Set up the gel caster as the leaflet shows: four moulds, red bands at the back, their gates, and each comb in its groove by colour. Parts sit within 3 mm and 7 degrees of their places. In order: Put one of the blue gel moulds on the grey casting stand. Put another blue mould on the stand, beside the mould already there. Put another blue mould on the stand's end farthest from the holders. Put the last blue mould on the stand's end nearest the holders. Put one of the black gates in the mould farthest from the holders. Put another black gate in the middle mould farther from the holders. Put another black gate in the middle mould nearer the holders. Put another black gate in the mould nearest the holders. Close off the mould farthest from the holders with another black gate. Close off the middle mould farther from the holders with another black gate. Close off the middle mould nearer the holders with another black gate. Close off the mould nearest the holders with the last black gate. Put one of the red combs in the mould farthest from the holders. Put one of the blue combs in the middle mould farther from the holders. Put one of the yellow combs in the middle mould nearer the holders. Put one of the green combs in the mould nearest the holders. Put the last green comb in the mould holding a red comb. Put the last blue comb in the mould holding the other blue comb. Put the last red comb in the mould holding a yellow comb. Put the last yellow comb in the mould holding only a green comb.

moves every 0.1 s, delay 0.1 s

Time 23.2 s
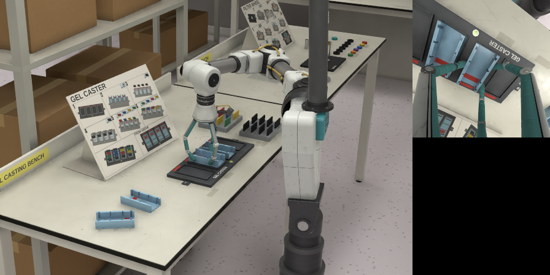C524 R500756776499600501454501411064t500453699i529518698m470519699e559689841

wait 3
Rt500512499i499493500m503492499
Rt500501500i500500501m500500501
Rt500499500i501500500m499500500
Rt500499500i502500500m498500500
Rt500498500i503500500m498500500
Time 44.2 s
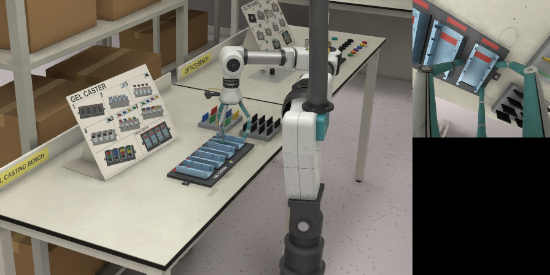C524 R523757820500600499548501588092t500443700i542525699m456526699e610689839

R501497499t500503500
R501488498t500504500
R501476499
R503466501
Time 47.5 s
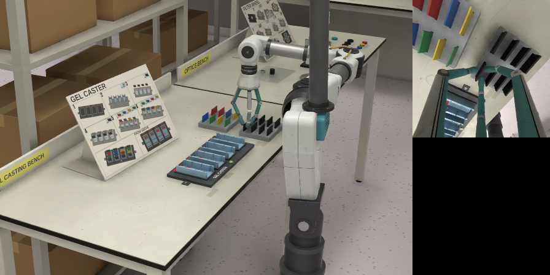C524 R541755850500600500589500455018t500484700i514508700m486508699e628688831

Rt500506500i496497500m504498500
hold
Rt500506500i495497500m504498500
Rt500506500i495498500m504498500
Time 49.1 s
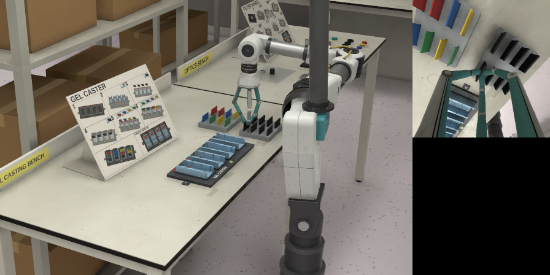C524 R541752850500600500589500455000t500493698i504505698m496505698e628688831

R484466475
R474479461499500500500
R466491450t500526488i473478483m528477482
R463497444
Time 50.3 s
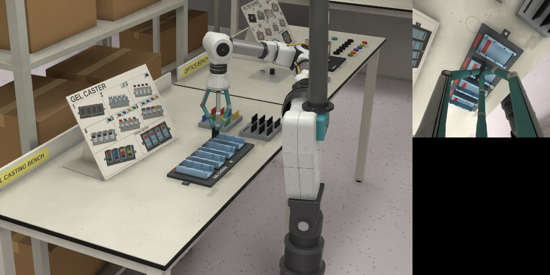C524 R509740803498600496589500455000t500492698i504504698m496504698e587689843

R462498442498500501500
R462499442498500501500
R462499444498500501500
R463499445
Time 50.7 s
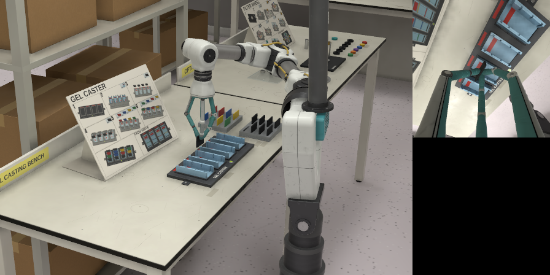C524 R495740784498600495589500455000t500492699i504504698m496504698e563688842

R469504453t500527488i475478484m526476483
R479513467499500501500
R490516482
R497512493
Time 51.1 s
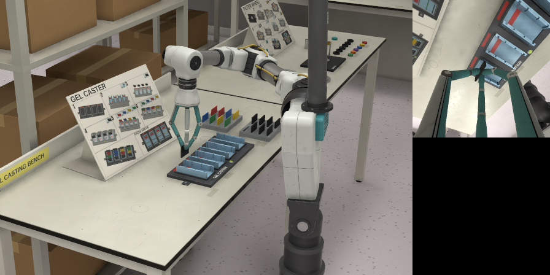C524 R483742767498600494589499455000t500492699i504503698m496503698e543689836

hold
hold
Ri476478485m525476483
hold
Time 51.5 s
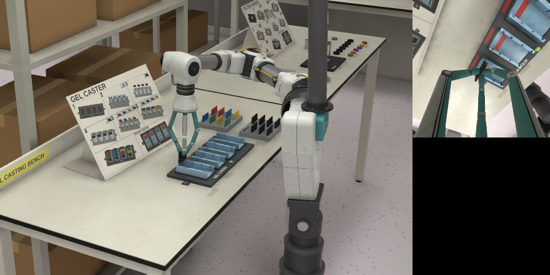C524 R482745765497600493589499455000t500492699i504503698m496503698e542691835

hold
R501500498500500501500
R502502498499500502500
R502503498
R502502499i477478485m525475483
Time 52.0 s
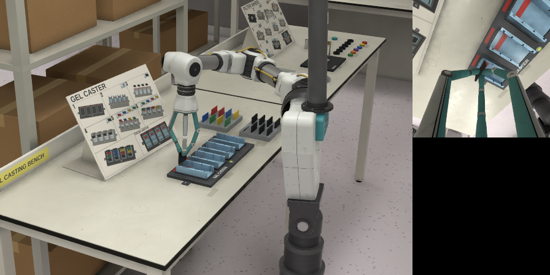C524 R483746765496600492589500455000t500492699i504503698m496503698e543691836

R501501499
R501501500
R501502500501500499500
R501503499503500499500
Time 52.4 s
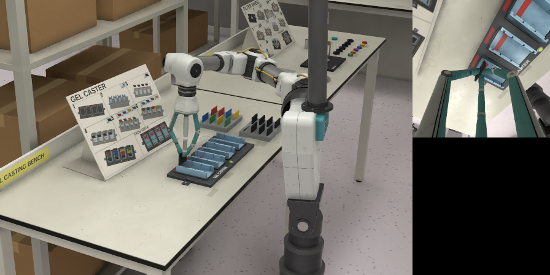C524 R483747765495600492589501455000t500491699i504503698m496503698e544691836

R500504497504500498500i478478486m524475483
R499505495505500498500e490497496
R499507495505500498500
R499508496504500498500
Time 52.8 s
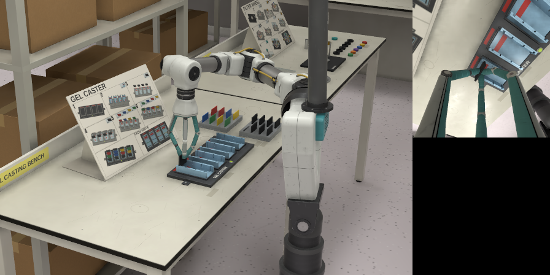C524 R483749765497600496589501455000t500491699i504503698m496503698e541691835

R500509497
R500508498
R501505499
Ri479478486m523475483
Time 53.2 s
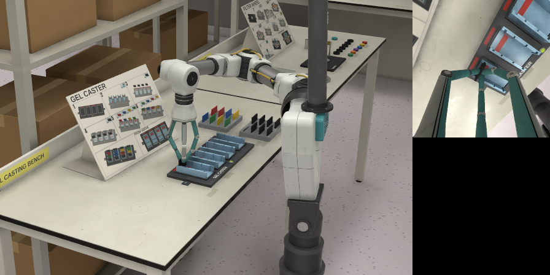C524 R483752765499600499589500455000t500491699i504503698m496503698e538691833

R501500499
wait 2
Rt500515494i490489494m512487493
Rt500501500i500500501m500500501
Rt500499500i501500500m499501500
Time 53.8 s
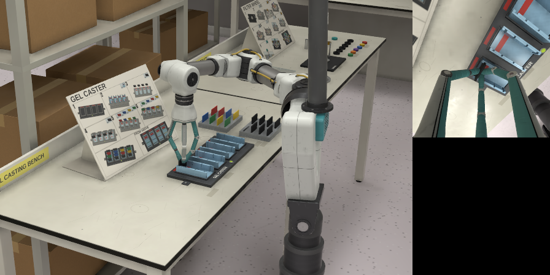C524 R483752765499600499589501455000t500491699i504503698m496502698e538692834

Rt500499500i501500500m499501500
Rt500499499i502500499m499500499
Rt500498500i502501500m498500500
Rt500495500i507503500m493503500
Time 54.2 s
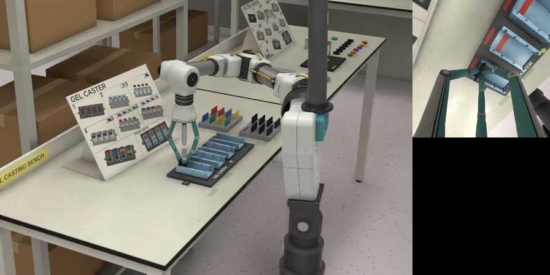C524 R483752765499600499589500455005t500488699i506504698m494504699e539692834

Ri507503501m492504501
Rt500498500m495503501
hold
R501492499t500501500
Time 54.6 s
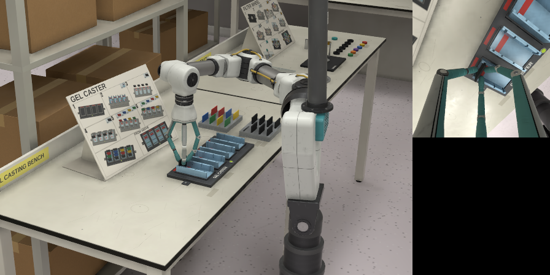C524 R483753765499600499589500455018t500483699i513507699m487508699e539692834

R501480499
R505473505
R512476516
R522484531
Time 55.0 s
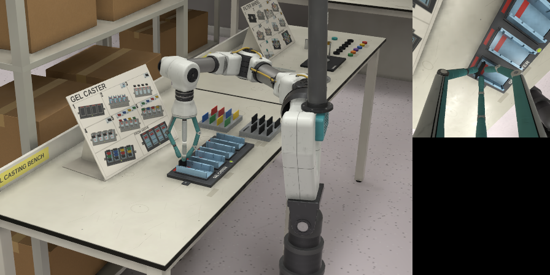C524 R483748765499600499589501455018t500484699i513508699m486508700e539690834

R530492544
R536497551
R538499554501500499500
R539498555
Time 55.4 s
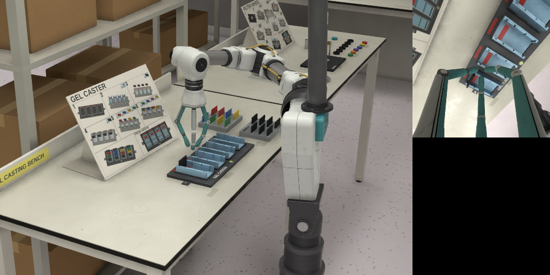C524 R492744779499600499589501455018t500484699i513508699m486508700e555689840

R538498555
R538499555
R538499555
R538499555
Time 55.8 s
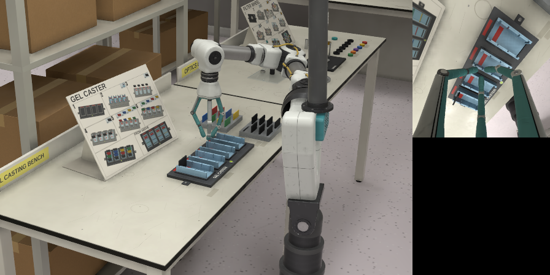C524 R503744797499600499589500455018t500484699i513508699m486508700e580689843

R538498555
R538498555
R538498555e554498487
R538499555e549500485
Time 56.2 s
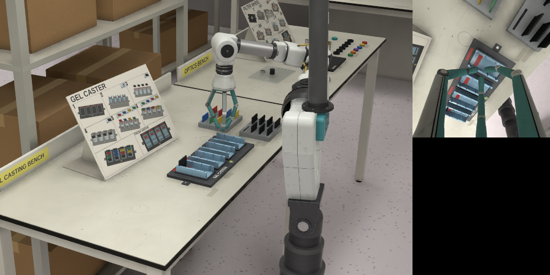C524 R518744819499600499589500455018t500484699i513508699m486508700e603688841

R538499555
R538499555
R538498555
R538498555
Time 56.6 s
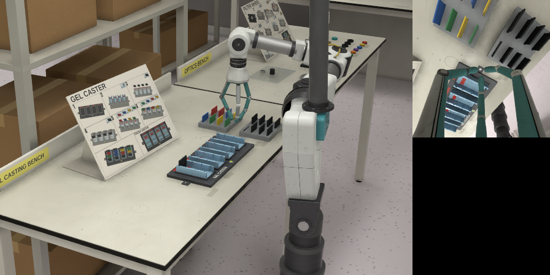C524 R531744839499600499589500455018t500484699i513508699m486508700e619688836

R538498555502500499500e524501488
R536501552e517503491
R531505545
R523512533
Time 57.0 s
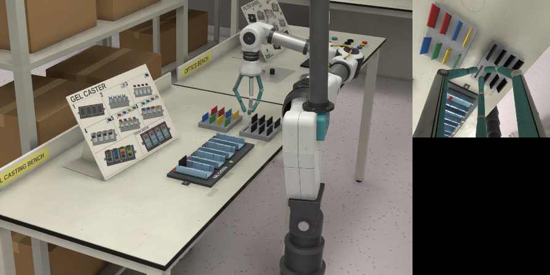C524 R544744858500600499589500455018t500484699i513508699m486508700e627688831

R513519518
R506522506
R502522500
R501516498
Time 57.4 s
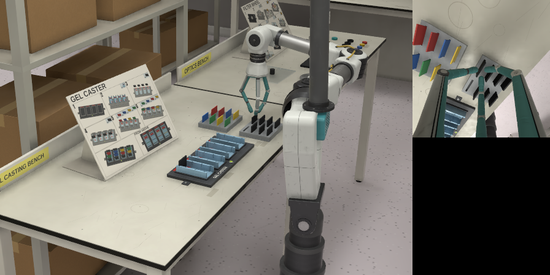C524 R550750868500600500589500455018t500484699i514508699m486508700e630688830

hold
R500502499
R500499499
hold
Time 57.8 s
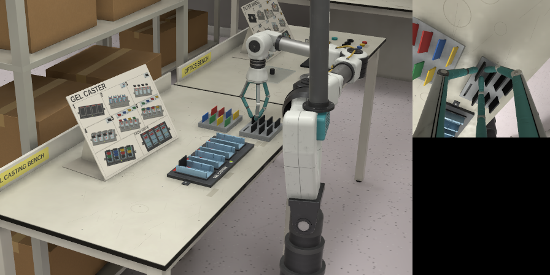C524 R550755868500600500589500455018t500484699i514508699m486508700e631688830

hold
Rt500504500i496498500m504497500
hold
Rt500504500i496498500m505497500
Rt500504500i496498500m505497500
Rt500504500i496498500m505497500
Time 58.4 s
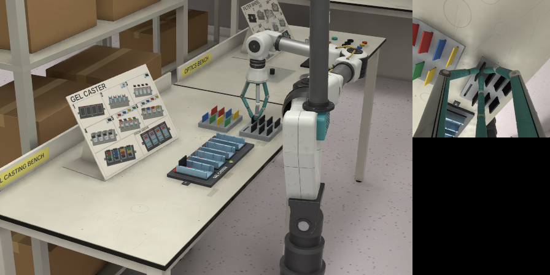C524 R550755868500600500589500455009t500488699i510506699m490505700e631688830

Rt500499500i496498500m500500499
Ri496497500
Ri496497500
Rt500505498i495496497m506496498
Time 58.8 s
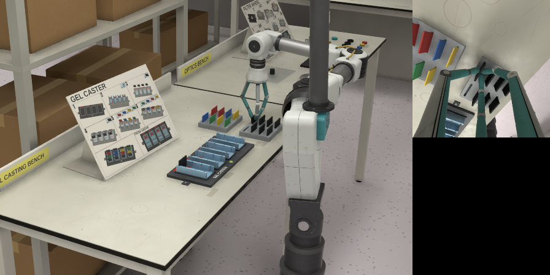C524 R550754868500600500589500455006t500488700i506504700m492505699e631688830

Rt500516494i483489491m519489492
Rt500525490i472483484m529483485
Rt500527488i469481481m531482482
R500491498
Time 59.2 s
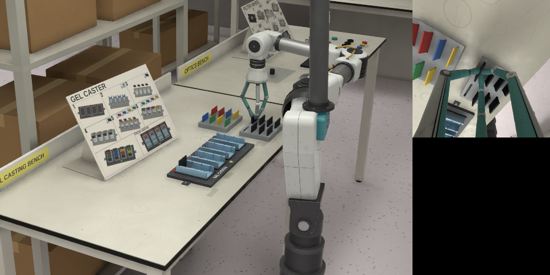C524 R550755868500600500589500455000t500491698i504503699m496503698e631688830

R500477498t500525489
R498465495
R494459489e491500505
R485466476499500500500e488503507
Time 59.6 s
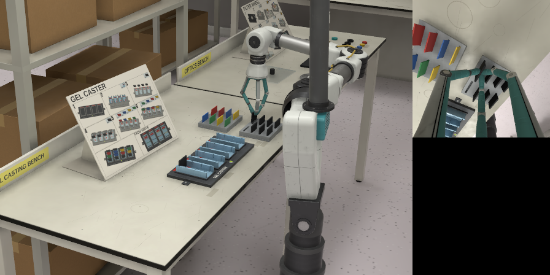C524 R550749867500600500589500455000t500492698i503503699m496504698e630687830

R474479461
R467490450498500500500
R463496444
R462498443498500501500
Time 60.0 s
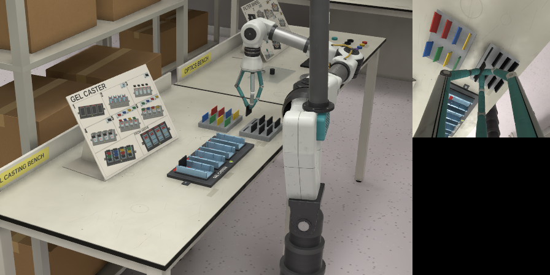C524 R542740856500600500589500455000t500492698i503503699m496504698e626688833

R462499443
R462499443498500501500
R462499443498500501500
R462499443498500501500
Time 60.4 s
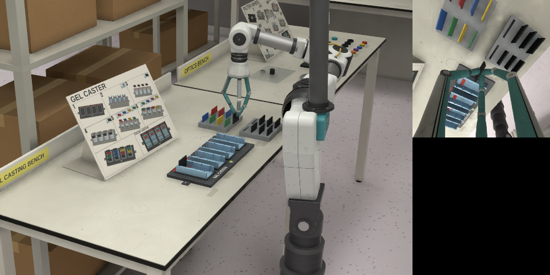C524 R529740837499600498589500455000t500492698i503503699m496504698e616687837

R462499443498500501500
R462499443498500501500
R462498443498500501500
R462499443498500501500e447500508
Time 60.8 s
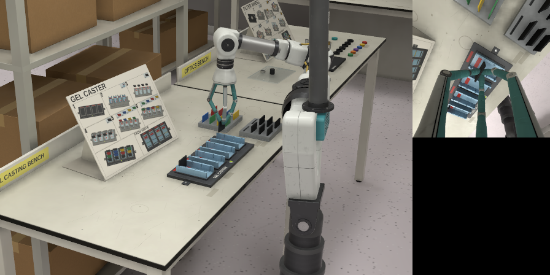C524 R515740817498600496589500455000t500492698i503503699m496504698e599688842

R462499443498500501500
R463499444498500501500
R464499445498500501500
R470504453
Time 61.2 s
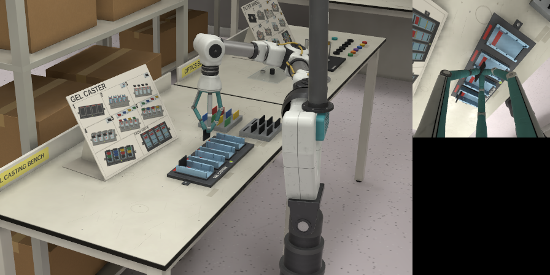C524 R501740798498600495589500455000t500492698i503503699m496504698e578688843

R479512467
R490515482
R497512493
R500505497
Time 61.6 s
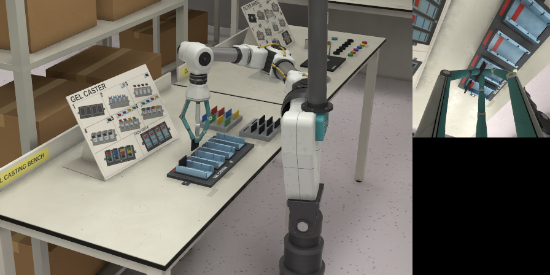C524 R493744785498600494589499455000t500492698i503503699m496504698e563689842

hold
hold
hold
R501500500
R502501500500500499500
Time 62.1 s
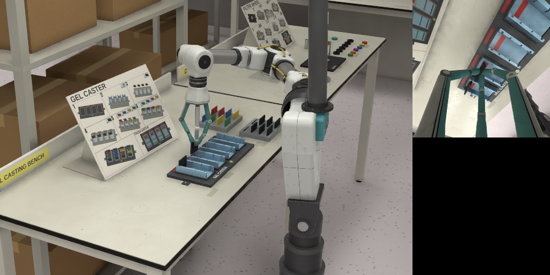C524 R492745784497600493589500455000t500492698i503503699m496504698e563690842

R502502500
R502502499
R501502500
R501501500
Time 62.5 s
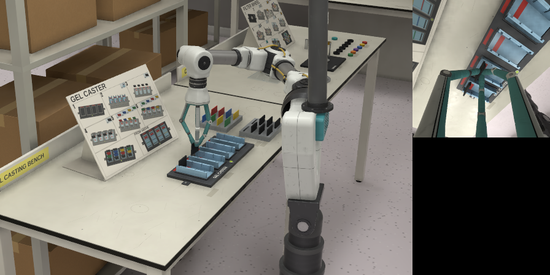C524 R493746785498600493589499455000t500492698i503503699m496504698e564690842

R501501500501500500500
R501502498502500499500
R500504497504500498500
R499505496505500498500
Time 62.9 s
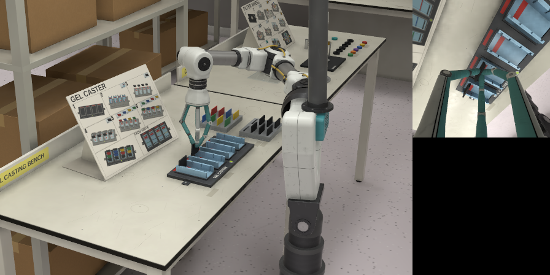C524 R493747785499600494589499455000t500492698i503503699m496504698e564691842

R499507496505500498500
R499508496504500498500
R500509497
R500508498
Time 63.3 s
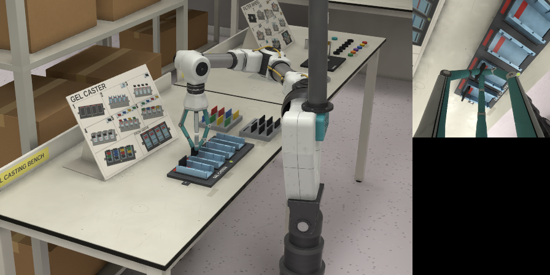C524 R493750784501600500589499455000t500492698i503503699m496504698e559691841

R501505499
hold
hold
hold
Rt500513495i484490492m516490492
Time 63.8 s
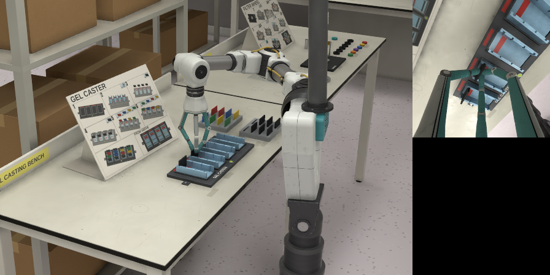C524 R493752784501600500589499455000t500491698i503504699m496504698e559692841

Rt500499500i500500501m500500501
Ri501500500m499500500
Rt500499500i501500500m499500500
Rt500499500i501500499m499500499
Rt500498499i502501499m498501499
Rt500497500i504502500m497501500
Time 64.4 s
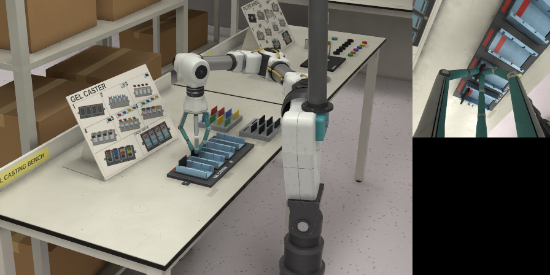C524 R493752784502600500589499455005t500488698i505505699m493505698e559692841

hold
Ri505502501m496502501
Rt500500501i505502500m496502501
R501493498t500499501i504501500
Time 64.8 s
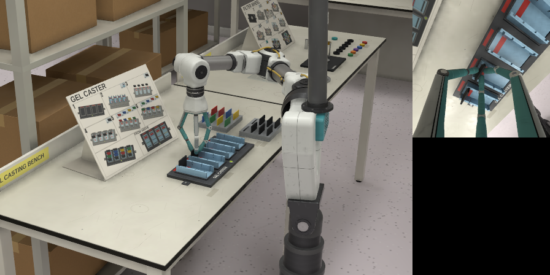C524 R493752785502600500589499455013t500486698i511507699m489507699e559692841

R501481498m498501500
R505474504
R513476513m499500500
R525484526t500499500
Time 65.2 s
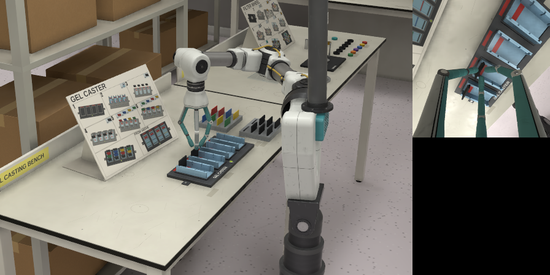C524 R493747785501600500589499455017t500485699i513508699m487508699e559690841

R536491537
R542496544
R545498547
R545499547
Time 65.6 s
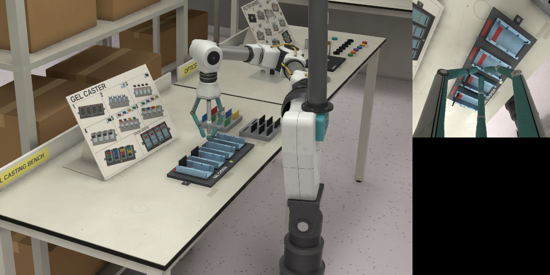C524 R503744796501600500589499455018t500484699i513508699m487508699e575689843

R545499547501500500500
R545499547
R544498547
R544498547e562499482
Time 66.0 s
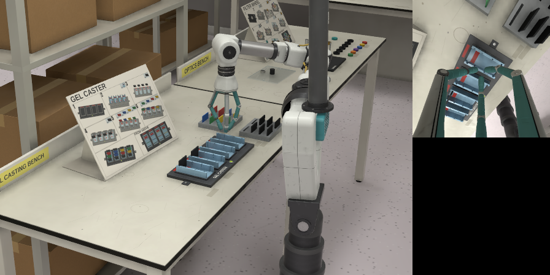C524 R521744816501600500589499455018t500484699i513508699m487508699e600689841

R544498547e557501480
R545499547500500501500e553501477
R545499547e547502477
R542502543
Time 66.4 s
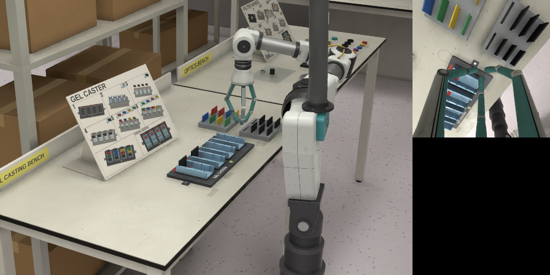C524 R536744833500600500589500455018t500484699i513508699m487508699e621688835

R535506537
R525513526
R514519514
R505521504
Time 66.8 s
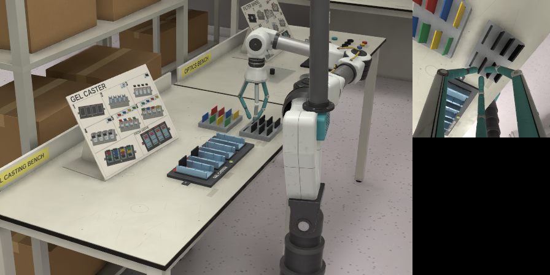C524 R547747846500600499589500455018t500484699i513508699m487508699e633688828

R501521500
R500515499
R501508498
R501502498
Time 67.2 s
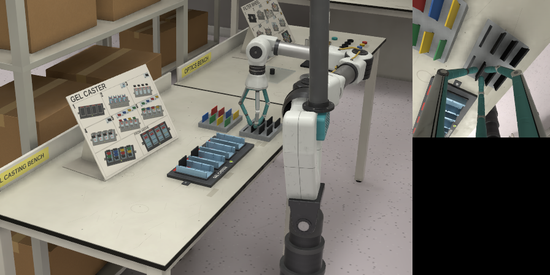C524 R548754846500600500589500455018t500484699i513508699m487508699e635688827

hold
hold
Rt500502500i498499500m501499500
Rt500504500i497498500m503498500
Ri497498500m503498500
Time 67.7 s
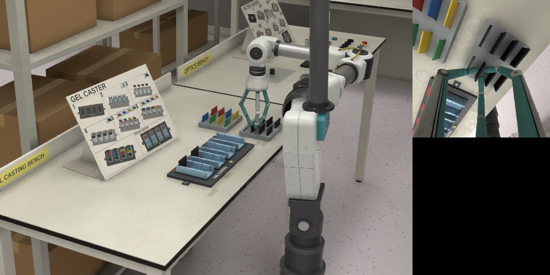C524 R548755846500600500589500455016t500485699i512507699m487507699e635688827

Rt500504500i497498500m503498500
Rt500504500i497498500m503498500
Rt500504500i497498500m504498500
Rt500499500i501500500
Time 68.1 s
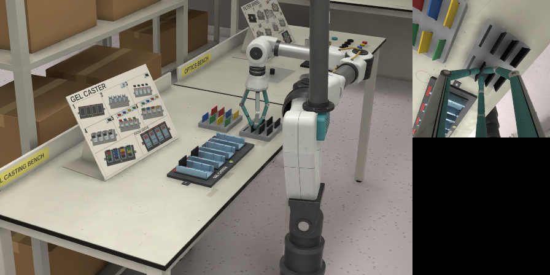C524 R548755846500600500589500455008t500490699i509505699m491505699e635688827

Ri501500500m504497500
Rm504497500
Rt500507497i492496497m506496497
Rt500518494i480488491m518489491
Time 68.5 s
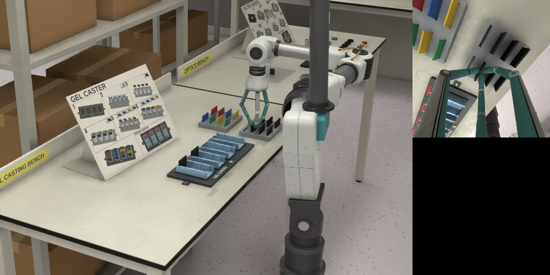C524 R548754846500600500589500455006t500488699i509505699m494504700e635688827

Rt500526489i470483484m528483483
R500496499t500526489i471482484m530481482
R500485499m530480482
R499472498i471482483m529480482e497501502
